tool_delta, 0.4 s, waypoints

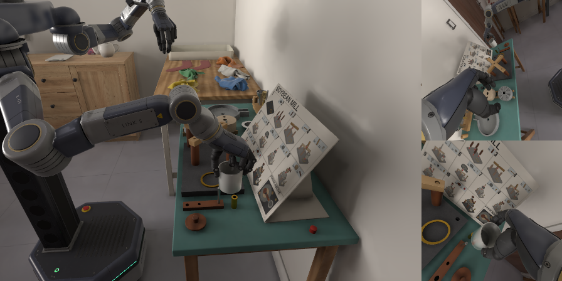R 52 409 533, 0 100 0, 98 0 21, 58, tips 15 10 125, 24 82 125, 6 82 125, -9 41 58, -21 40 53. L -196 200 1081, 0 100 0, -52 0 86, 40, tips 15 -19 124, 24 -74 125, 7 -74 125, -10 -40 66, -21 -39 60. Base. Camera 1301, 0 51 86, 100 1 0

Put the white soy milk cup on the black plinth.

R596482509500500490485t502518498i499492499m500491498r499501499l500500499 L500500501500500498501t500500500r500499499l500500500 B499500501
